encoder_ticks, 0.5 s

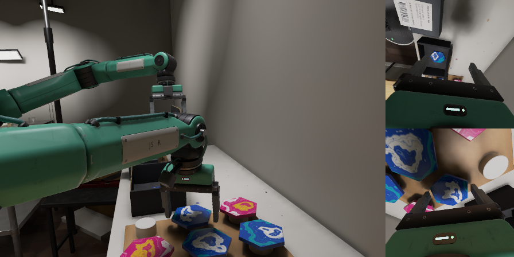R joints 91 36 -93 80 94 -79 -21, 706 -203 47, 7 13 -99, -90 44 0, 104. L joints 114 29 -107 68 120 -86 -54, 715 178 227, 0 -21 -98, 100 -2 0, 104. Torso joints 526. Base. Camera 593 -729 345, 22 96 -17, 97 -23 -3
3086,2462,986,2957,3118,1148,1813,104,3340,2375,834,2819,3419,1067,1429,104,526,0,0,2048

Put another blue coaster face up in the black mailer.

3085,2461,986,2956,3119,1147,1813,60,3340,2375,834,2818,3419,1067,1429,104,526,0,0,2048
